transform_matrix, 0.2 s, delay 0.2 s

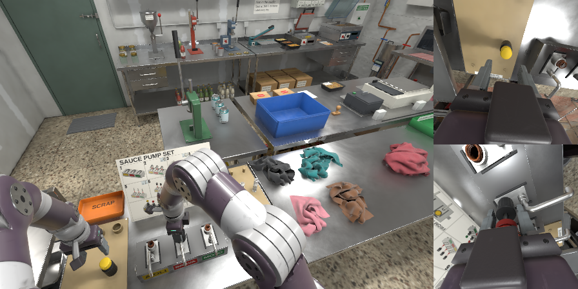R 416 10 954, -1 0 -100, -97 25 1, 48. L 403 286 995, 0 0 -100, 2 -100 0, 58. Base. Camera 24 -22 1701, 73 -22 -65, -28 -96 0
right matrix: -0.248 -0.969 -0.011 0.416 -0.969 0.248 -0.004 0.010 0.006 0.010 -1.000 0.954; gripper: 0.048
left matrix: 1.000 0.019 0.002 0.403 0.019 -1.000 0.001 0.286 0.002 -0.001 -1.000 0.995; gripper: 0.058
base: 0.000 0.000 0.000

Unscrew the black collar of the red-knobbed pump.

right matrix: -0.714 -0.700 -0.010 0.416 -0.700 0.714 -0.003 0.010 0.010 0.005 -1.000 0.951; gripper: 0.035
left matrix: 1.000 0.019 0.003 0.403 0.019 -1.000 0.001 0.286 0.003 -0.001 -1.000 0.995
